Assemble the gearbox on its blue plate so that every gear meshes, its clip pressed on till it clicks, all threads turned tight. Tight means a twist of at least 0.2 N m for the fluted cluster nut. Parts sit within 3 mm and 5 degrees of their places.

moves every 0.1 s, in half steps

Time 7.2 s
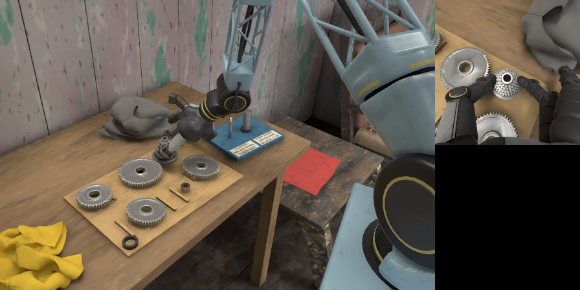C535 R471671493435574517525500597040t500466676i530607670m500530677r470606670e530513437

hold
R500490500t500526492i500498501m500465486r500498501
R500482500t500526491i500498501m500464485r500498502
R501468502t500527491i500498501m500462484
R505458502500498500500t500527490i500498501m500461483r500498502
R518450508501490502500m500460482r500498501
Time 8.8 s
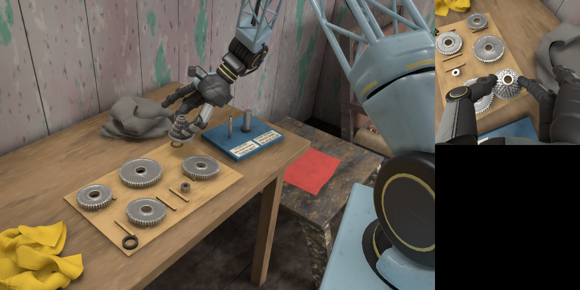C535 R483655499438574475462500593039t500467675i530598674m500530678r470598675e537516442

R516486512500462500500t500534486i500499501m500449474r500499501e491534516
R518486513500462500500i500498501m500449473r500498501e489536517
R516486512500462500500t500535485m500448472
R517488511500462500500t500526489i500498501m500472485r500498501
R515498510498462501500m500476488
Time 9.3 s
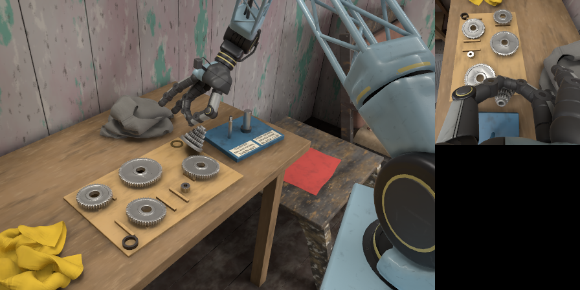C535 R488652502451575455432500574000t500485670i530596675m500501667r470596676e535524447

R512498509498462501500t500491506i500529482m500519512r500529481
R508498507500476500500t500493505i500523486m500519510r500522487
Rt500494503i500519487m500518508
R501500497i500509492r500510492
hold
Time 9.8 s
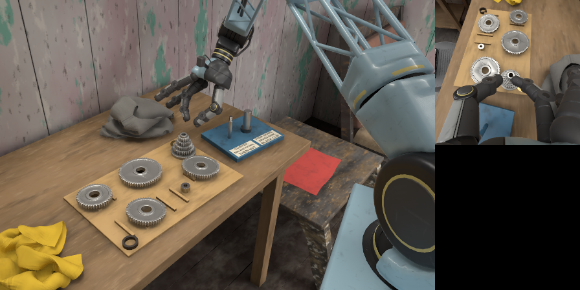C535 R490651503460575447420500561017t500478676i530620660m500519678r470619662e534530449

R500500500t500498500m500503500
R502500499502506499500t500494500i500502499m500506500
R504504498503512496500t500491500m500509500
R504504498503514496500t500489500m500511500
R504504498503518496500t500488500m500511500
